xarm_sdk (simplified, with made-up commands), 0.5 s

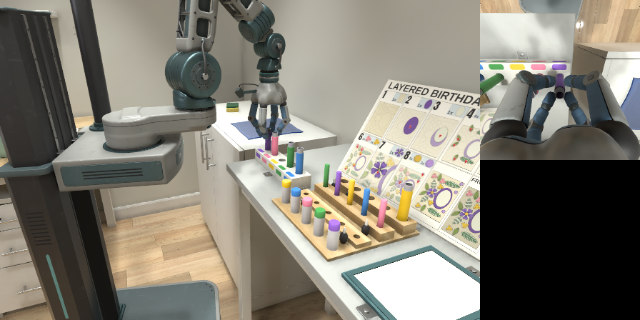R 446 145 99, 0 0 -100, 52 86 0, 28, tips 0 -24 157, 24 0 158, 0 24 157, -24 0 158. Base. Camera 255 -813 406, 9 92 -38, 99 -11 -3
arm.set_servo_cartesian([445.8, 145.3, 99.4, -180.0, 0.1, 149.0])
arm.set_gripper_position(149)
arm.move_thumb(0.0, -23.6, 157.1)
arm.move_index(23.9, 0.0, 157.8)
arm.move_middle(0.0, 23.6, 157.4)
arm.move_ring(-23.9, 0.0, 157.5)
base.move(0.0, 0.0, 0.0)

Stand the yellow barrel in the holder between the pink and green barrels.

arm.set_servo_cartesian([461.8, 110.0, 152.2, -180.0, 0.2, 149.1])
arm.set_gripper_position(178)
arm.move_thumb(0.0, -26.6, 157.1)
arm.move_index(26.9, 0.0, 157.8)
arm.move_middle(0.0, 26.6, 157.4)
arm.move_ring(-26.9, 0.0, 157.5)
base.move(0.1, 0.0, 0.0)
